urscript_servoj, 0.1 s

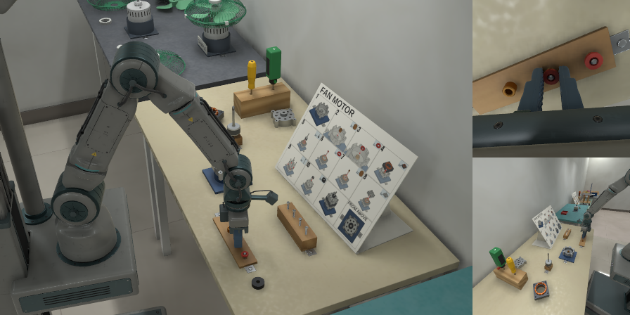R joints 12 22 1 127 -1 31 -1, 440 -76 27, 0 0 -100, -17 -99 0, 18. Torso joints 403. Base. Camera 184 -1167 1112, 18 79 -59, 97 -23 -1
servoj([0.2080, 0.3800, 0.0115, 2.2235, -0.0102, 0.5396, -0.0203])
rq_move(214)
set_torso([0.403])
set_base([0.000, 0.000, 0.0000])

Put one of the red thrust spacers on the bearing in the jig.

servoj([0.2058, 0.3564, 0.0120, 2.2193, -0.0096, 0.5669, -0.0182])
rq_move(255)
